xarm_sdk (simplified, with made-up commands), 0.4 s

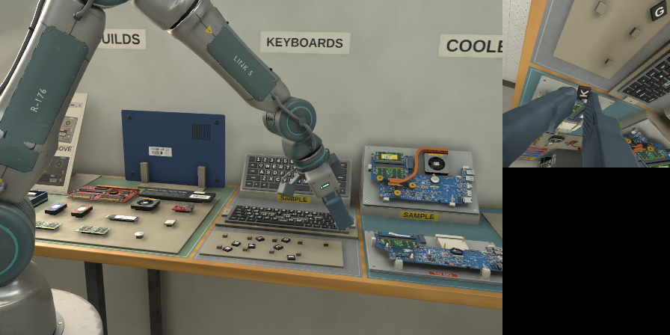R 571 -297 84, 46 -26 -85, 71 68 18, 14. Base. Camera -217 -658 427, 77 58 -27, 60 -80 2
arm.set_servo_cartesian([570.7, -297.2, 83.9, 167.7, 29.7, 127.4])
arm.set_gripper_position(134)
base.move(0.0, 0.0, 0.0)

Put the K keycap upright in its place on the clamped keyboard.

arm.set_servo_cartesian([599.1, -259.6, 88.7, 192.7, 33.4, 177.6])
arm.set_gripper_position(111)
